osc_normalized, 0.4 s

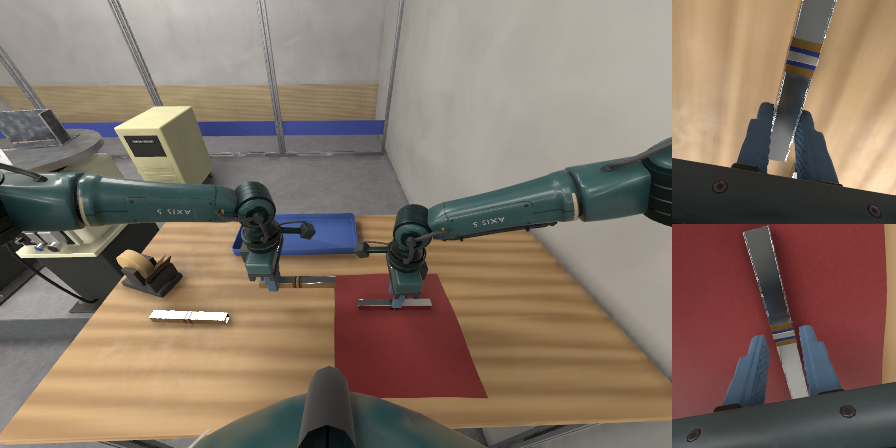R 427 -144 46, 0 -1 -100, 100 -3 0, 27. L 448 127 82, 0 0 -100, -100 1 0, 19. Base. Camera 114 -1 529, 76 -2 -65, -3 -100 0

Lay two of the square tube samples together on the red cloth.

[0.060, -0.409, 0.207, -0.001, 0.011, 0.000, 0.45, -0.149, -0.494, 0.079, 0.000, 0.000, 0.000, 0.99, 0.000, 0.000, 0.000]
